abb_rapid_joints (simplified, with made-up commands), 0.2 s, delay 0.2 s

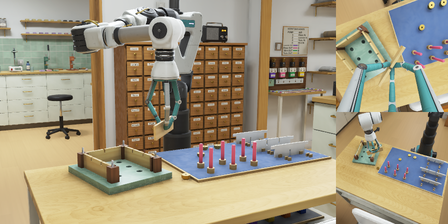R joints 59 67 -58 99 82 -96 -3, 530 -458 917, -5 4 -100, 85 52 -2, 3, tips 0 -11 199, 4 4 199, -5 4 198. Torso joints 386. Base. Camera 1464 -1134 1145, -80 58 -16, 59 81 0
MoveAbsJ [59.1,67.2,-57.8,99.3,81.7,-95.5,-2.8], v10, fine, tool0;
g_MoveTo 2.7;
Set_thumb [0.0,-11.2,199.0];
Set_index [4.2,3.7,198.6];
Set_middle [-5.3,3.8,198.4];
Set_torso [385.9];
Set_base [0.0,0.0,0.0];

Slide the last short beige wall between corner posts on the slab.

MoveAbsJ [58.5,67.5,-55.6,84.8,81.3,-93.9,10.3], v300, fine, tool0;
g_MoveTo 0.0;
Set_thumb [1.0,0.9,194.5];
Set_index [-2.8,-6.3,194.6];
Set_middle [0.7,-4.2,195.4];
Set_base [0.0,0.1,0.0];
